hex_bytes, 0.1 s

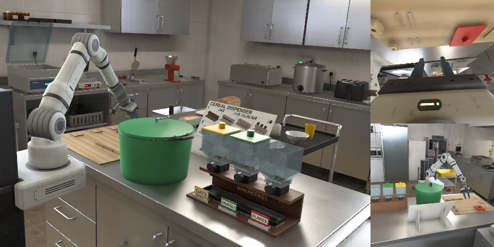R -251 501 2040, 40 77 49, -75 -4 67, 42. Base. Camera 641, 1 25 97, 100 -5 0

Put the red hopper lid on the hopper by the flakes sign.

82E93B8B47C17BF7919F5800800800
